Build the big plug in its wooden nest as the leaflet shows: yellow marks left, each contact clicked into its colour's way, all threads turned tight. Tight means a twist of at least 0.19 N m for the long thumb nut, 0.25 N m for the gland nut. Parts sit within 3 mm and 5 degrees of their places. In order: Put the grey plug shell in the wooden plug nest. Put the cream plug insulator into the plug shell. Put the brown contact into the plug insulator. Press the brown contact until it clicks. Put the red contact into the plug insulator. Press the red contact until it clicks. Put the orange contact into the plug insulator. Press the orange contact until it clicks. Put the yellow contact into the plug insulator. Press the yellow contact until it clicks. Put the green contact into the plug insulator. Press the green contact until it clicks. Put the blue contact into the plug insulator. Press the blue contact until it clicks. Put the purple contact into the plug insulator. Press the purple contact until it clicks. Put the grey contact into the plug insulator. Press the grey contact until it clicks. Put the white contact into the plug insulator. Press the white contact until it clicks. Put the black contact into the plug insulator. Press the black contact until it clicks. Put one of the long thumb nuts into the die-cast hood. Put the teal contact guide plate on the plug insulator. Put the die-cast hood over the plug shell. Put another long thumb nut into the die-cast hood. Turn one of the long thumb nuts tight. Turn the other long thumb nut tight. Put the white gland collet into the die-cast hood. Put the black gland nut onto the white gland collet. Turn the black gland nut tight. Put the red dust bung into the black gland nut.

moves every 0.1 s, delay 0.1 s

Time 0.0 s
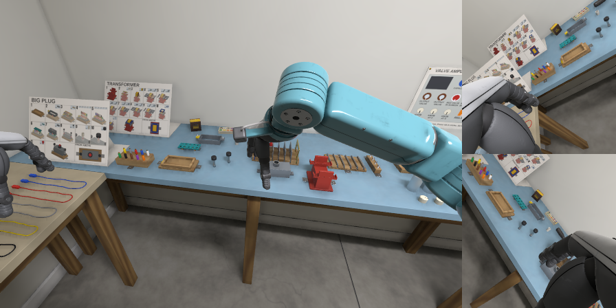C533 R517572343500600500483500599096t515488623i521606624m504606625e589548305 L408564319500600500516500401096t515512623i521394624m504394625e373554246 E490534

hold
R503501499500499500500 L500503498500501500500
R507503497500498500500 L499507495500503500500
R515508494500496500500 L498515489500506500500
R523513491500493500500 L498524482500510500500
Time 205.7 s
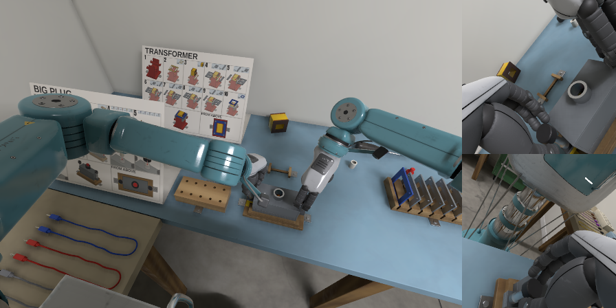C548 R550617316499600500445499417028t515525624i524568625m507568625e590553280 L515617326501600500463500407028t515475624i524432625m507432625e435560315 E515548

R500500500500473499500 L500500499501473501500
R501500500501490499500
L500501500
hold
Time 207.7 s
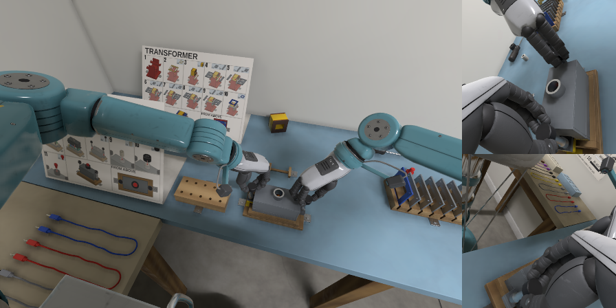C548 R550617316500600500400500495017t515530624i524562625m506563626e614552263 L515617325500600500404500471017t516469624i524436625m506437625e424543316 E515548

R501500500501531500500 L500500501500529500500
R501500500501530500500 L500500501500529500500e503514500
R501500500500530499500 L500500500500529500500e500532497
R500500499500531499500 L500500499500531499500t499484495e506534497
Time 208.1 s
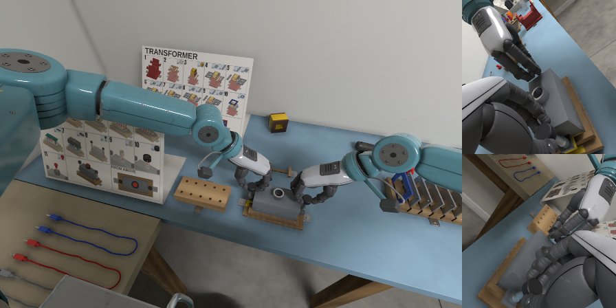C548 R550617316500600500408500540017t515531624i525562625m507563626e619548257 L515617326500600500401500513017t516469624i524436625m506437625e426546317 E515548

R500500499500533500500e506507489 L500500499500532499500
R500500499500534500500e503529486 L500500499500533500500
R500501500500540500500e499536488 L500500500500538500500
R500500500500547500500 L500500500500544500500
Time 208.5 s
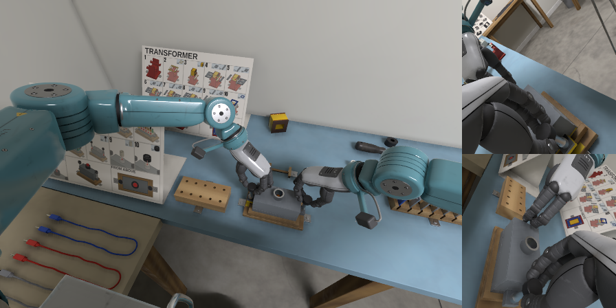C548 R550617315500600500438500578017t514531624i525562625m507563626e620556252 L515617326500600500418500557017t515469624i524436625m506437625e435553317 E515548

R500500500500550500500 L500500500500547500500
R500500500500551500500 L500500500501548500500
R500500500500551500500 L500500500501548500500e552495495
R500500500500549499500e467516526 L499500500501547501500
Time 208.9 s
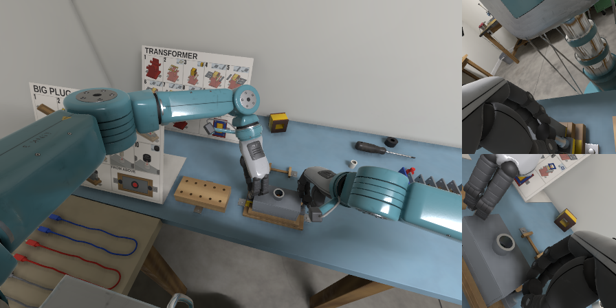C548 R549617316499600500506500600017t514531624i525562625m507563626e612567257 L515617326501600499474501596017t515469624i524436625m506437625e456554316 E515548

R500499500500534499500t504517495m499489496 L499499500501532501500
R500499500500515499500 L499499500500513501500
Rt503516495i498492497m499490496
Rt502512497i498494498m499493497
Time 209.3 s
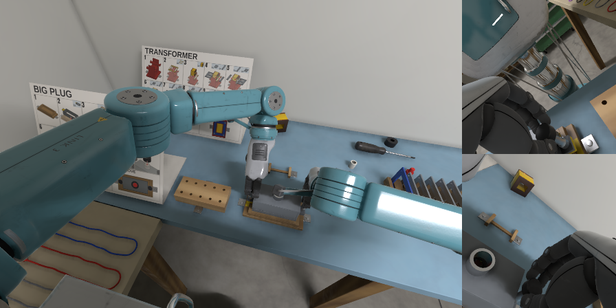C548 R550617316500600500544500590017t516530624i525562625m506562626e605570262 L515617326500600499511501599017t515469624i524436625m506437625e465553314 E515548

Rt501510498i498495499m500494498 L499499500501500500500t500486496i499507498m500508497
R500500499500499500500t500504499i500498499m500498499 Lt500494498i499503499m500503499
R500500499500497500500t500500499i501500500m501500500 L500500500500497500500t500501500i500499500m500499500
R500500499500482500500t500499500i501501500m500501500 L500500501500482500500m500499500e483498505
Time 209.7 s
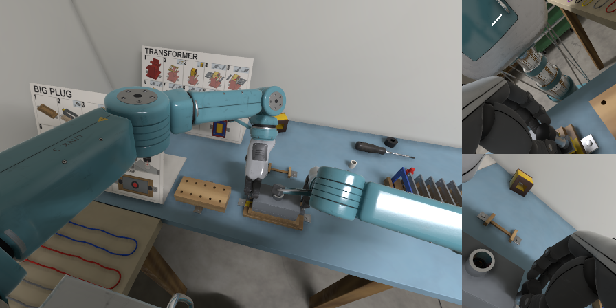C548 R550617316500600500543500590019t516529624i524563625m506563626e606570262 L515617326500600499510501599018t515470624i524436625m507436625e464553314 E515548

R500500500500463500500t500498500i500501500m500502500e527482483 L499500501500465500500t500501500i500498500m500498500
R500500500500452500500t500498500i500502500m500502500 L499500500500455500500t500502500i500498500m500498500
R500500499500450500500t500497500i500503500m500504500 L500500500500452500500t500503500i500498500
R501500499499450500500 L500500500500452500500t500502500e448499502
